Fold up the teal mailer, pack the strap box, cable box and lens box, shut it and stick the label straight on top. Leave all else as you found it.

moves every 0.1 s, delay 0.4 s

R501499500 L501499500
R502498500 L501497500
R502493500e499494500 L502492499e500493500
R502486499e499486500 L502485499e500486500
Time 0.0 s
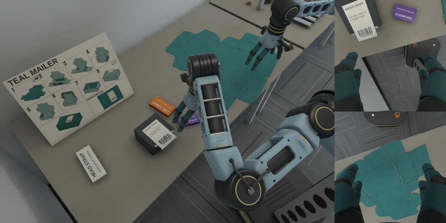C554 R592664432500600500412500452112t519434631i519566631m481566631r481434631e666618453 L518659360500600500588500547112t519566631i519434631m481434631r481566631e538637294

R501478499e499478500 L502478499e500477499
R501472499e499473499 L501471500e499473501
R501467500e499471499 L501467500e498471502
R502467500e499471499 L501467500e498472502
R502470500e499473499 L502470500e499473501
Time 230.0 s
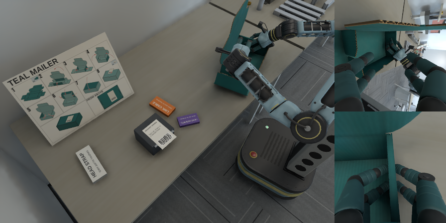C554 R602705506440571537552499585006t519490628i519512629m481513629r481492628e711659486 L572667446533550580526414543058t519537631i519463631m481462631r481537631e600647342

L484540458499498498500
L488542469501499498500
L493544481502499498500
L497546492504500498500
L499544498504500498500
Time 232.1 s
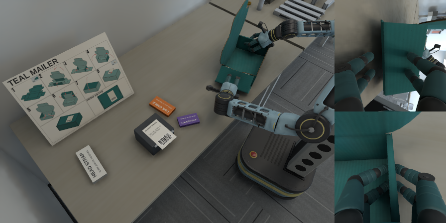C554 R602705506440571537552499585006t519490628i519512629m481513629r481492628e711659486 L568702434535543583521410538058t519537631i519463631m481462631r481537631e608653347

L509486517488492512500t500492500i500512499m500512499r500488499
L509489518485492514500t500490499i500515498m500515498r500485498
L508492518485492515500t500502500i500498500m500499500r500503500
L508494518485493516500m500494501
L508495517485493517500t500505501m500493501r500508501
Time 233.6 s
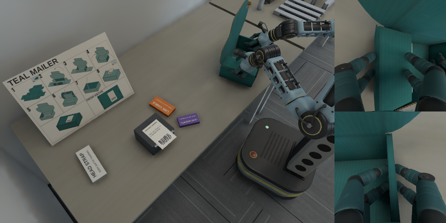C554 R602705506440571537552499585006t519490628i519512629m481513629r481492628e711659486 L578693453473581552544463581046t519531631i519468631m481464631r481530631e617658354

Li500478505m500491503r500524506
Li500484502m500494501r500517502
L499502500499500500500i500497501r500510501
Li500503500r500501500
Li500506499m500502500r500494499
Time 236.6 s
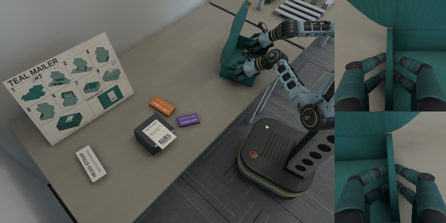C554 R602705506440571537552499585006t519490628i519512629m481513629r481492627e711659486 L572704454436569534547500588003t519509627i519489628m481489628r481508627e621660360

L499500500
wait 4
L499500500
hold
hold
Lt500492496i500520489m500521488r500484491
Lt500494497i500516491m500517491r500488494
L499501500t500496499i500513494m500513494r500491496
Lt500497499i500510495m500511495r500492497
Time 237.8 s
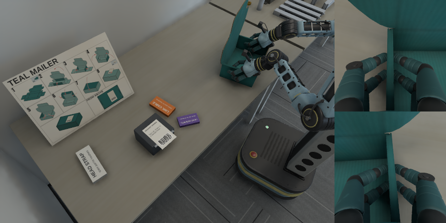C554 R602705506440571537552499585006t519490628i519512629m481513629r481492628e711659486 L572703453436569534547500588004t519510627i519490628m481490628r481510628e621660360

L499503500t500497499i500509496m500509496r500494498
L499504500t500498499i500507497m500508496r500495498
L499505500i500506497m500507497
L499507500t500498500i500506498r500496499
L499508501t500498500i500505498m500505498
L499509501r500496499
L499510501t500498499i500504498
L499511501
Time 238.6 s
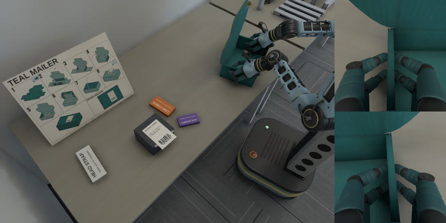C554 R602705506440571537552499585006t519490628i519512629m481513629r481492628e711659486 L572704453436569535547500588006t519511628i519490628m481490628r481511628e622660360

Lt500499500i500505498m500506498r500495498
hold
hold
hold
hold
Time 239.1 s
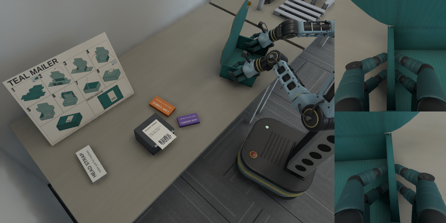C554 R602705506440571537552499585006t519490628i519512629m481513629r481492628e711659486 L572705453437570534548500588006t519512628i519489628m481490628r481511628e621660360

L498509500
L498510500
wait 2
L498511500t500499499
Lt500500499i500504499m500504498r500497499
Lt500502501i500501500m500502499r500499500
L498511500t500501501m500501500r500499500
L498512500i500501500m500501500r500499500
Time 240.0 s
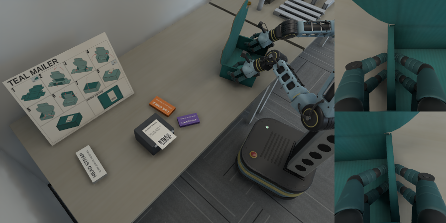C554 R602705506440571537552499585006t519490628i519512629m481513629r481492628e711659486 L573705453438571534548500588006t519512628i519489628m481490629r481511628e621660360

Lt500500499i500499500m500499500r500501500
L497512500t500502500i500497500m500498500r500503500
Lt500502500
Lt500501500
hold
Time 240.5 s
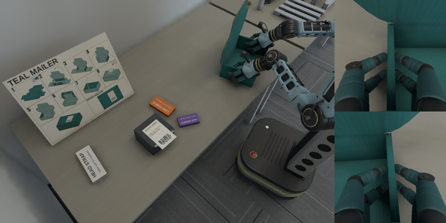C554 R602705506440571537552499585006t519490628i519512629m481513629r481492628e711659486 L573706453440573533548499588009t519513629i519488629m481488629r481512629e621660360

hold
Lt500502500i500498500m500497500r500502500
L496512500
Lt500504501i500496501m500494501r500504501
Lt500505502i500495502m500494502r500505502
Lt500505502i500494502m500494502r500505502
Lt500504501m500496501r500504501
Li500497501r500503501
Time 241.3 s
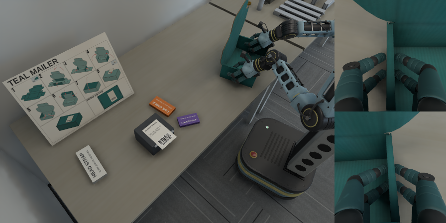C554 R602705505440571537552499585006t519490628i519512629m481513629r481492628e711659486 L573706453441573534548499587016t519516629i519484629m481484629r481516629e621660360

Lm500498500
Li500498500
Li500499500r500501500
hold
Lt500501500
L495511500
Li500499500r500501500
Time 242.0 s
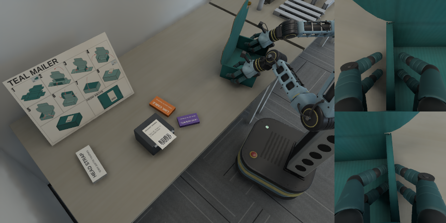C554 R603705505440571537552499585006t519490628i519512629m481513629r481492628e711659486 L573706453441573534549499587030t519523631i519477631m481477631r481523631e621660360

L495510500
R499509502t500500501i500494498m500492498r500502500 L495509500
Rt500499501i500496499m500494498r500501500
Ri500498499m500497499 L495508500m500499500
Rt500501499i500500499m500500499r500501499
Rt500499499i500501500m500502500r500499500 L495508501
R498508502t500497500i500503500m500503500r500497500 L496507501
Rt500499500i500501500m500501500r500499500 Lt500501500i500499500
Rt500498500i500502500m500502500r500497500 L496506501
R498506503t500493501i500507501m500507500r500491501 L496505501m500499500r500501500
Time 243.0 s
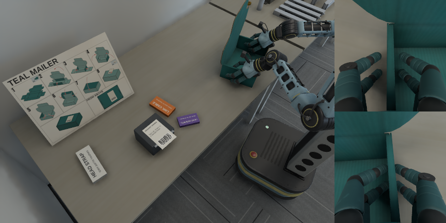C554 R603705505440571537552500585008t519489628i519513629m481515630r481491628e711659486 L573706453440573533548499588031t519523631i519476631m481476631r481524631e621660360

R498503503502499504500t500491502i500508501m500508501r500489502 L496503501
R498500504502498504500t500491502i500508501r500489502 L497501501t500501500i500499500m500499500r500502500
R498498504t500494502i500506501m500504501r500492502 L497499501m500499500
R498497504502498503500t500496501i500504501m500503501 L497497501t500502500i500498500m500499500
R498495503502498502500i500503501r500497501 L498495501i500499500m500499500e498499498
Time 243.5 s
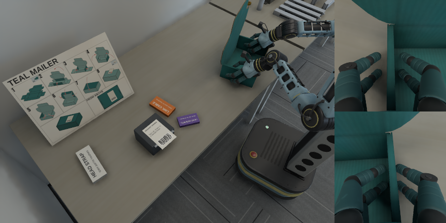C554 R603705505440571536552500586022t519481629i519519630m481521630r481483629e711659486 L573705453439572534548500588033t519524631i519476631m481476631r481524631e622660360

R498493502501497501500t500498500m500502500r500497500 L499494500i500499500m500499500r500501500e497499498
R499492501t500498500i500502500r500498500 L501493500i500499500m500499500
R500494500500498501500 L501494500
R500497500
hold
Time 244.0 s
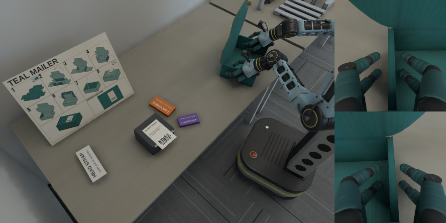C554 R601703506437569536549499587034t519475631i519525631m481525631r481475631e712659488 L572703453437570534547500588036t519526631i519474631m481474631r481526631e621660359

hold
hold
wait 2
L502500499
L503500498
hold
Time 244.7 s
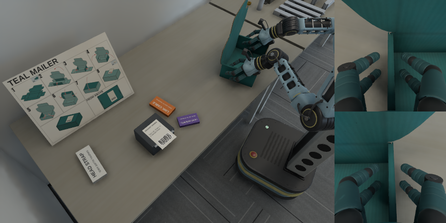C554 R601702507436569535548500588037t519473631i519527631m481526631r481474631e712658489 L572702453436569534548500588037t519526631i519474631m481474631r481526631e621660359

hold
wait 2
R505478497e506496506 L506479497
R510458496500499500500t500499500i500501500m500501500r500499500 L510460494t500501500i500499500m500499500r500501500
R515451500499497497500 L511452488499501497500
R518459506497494493500t500498500i500502500m500503500r500497500 L507459482497503494500t500503500i500497500m500497500r500503500e494496488
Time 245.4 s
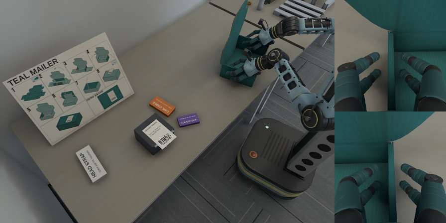C554 R601702507436569535548500588037t519473631i519527631m481526631r481474631e712658489 L572702453436569534548500588037t519526631i519474631m481474631r481526631e622660359

R520474515495491489500t500498500i500502500 L500473475494507490500i500498500
R520487521493489486500t500497500i500503500m500504500r500496500 L494486470492510487500t500503500i500497500m500496500r500504500
R520494525492488484500 L491494467491512484500
R521497527492487483500t500497500i500504500m500503500r500497500e500478542 L490497467490513483500t500503500i500496500m500497500r500503500
R522497527492487482500 L490497467490513483500i500497500
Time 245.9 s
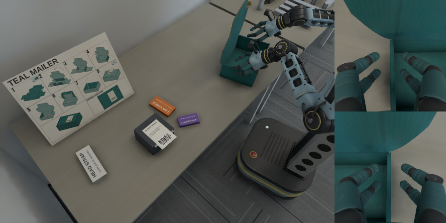C554 R606687507438572530544500590040t519472631i519528631m481528631r481472631e716655497 L576687448440572534549499587040t519528631i519472631m481472631r481528631e620658354

R522497528491487482500t500497500i500504500m500503500r500497500 L490498466491513483500t500503500i500496500m500496500r500503500
R522497527491487482500m500503500r500497500 L490498466491513483500m500497500r500503500e475482481
R521497526491488484500t500498500 L491498468491512484500e477482484
R515497518494491489500 L493497477494509489500
hold
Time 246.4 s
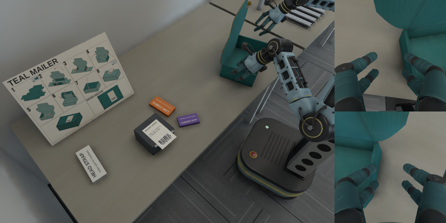C554 R616685518453588511527502596048t519468631i519532631m481531631r481469631e717646513 L572685435465588532564497577048t519532631i519468631m481469631r481532631e611652344

hold
R502499500500500499500
hold
hold
hold
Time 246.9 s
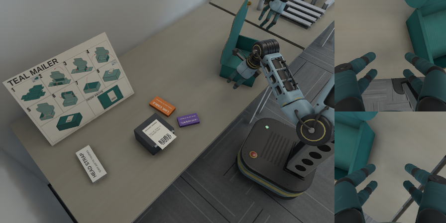C554 R622684525468595497514507599052t519466631i519534631m481534631r481466631e715641520 L570685425485595527573492568051t519534631i519466631m481466631r481534631e605647340

R501500500 B500501500
hold
R501500501 L501500499 B500502499
R501500501500499500500 B501503498
R502499502 B501504498
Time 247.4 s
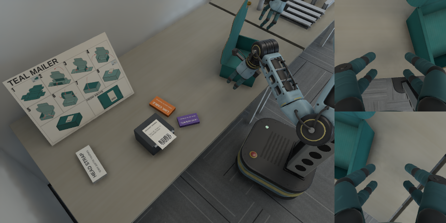C554 R622684526469595497514507599052t519466631i519534631m481534631r481466631e715641520 L569684425485595527573492568051t519534631i519466631m481466631r481534631e605647340

R502499502 B501504498
R502500502 B501505498
R503500503 B501506497
R503500504500499500500 B501506497
R503499504 B501507497
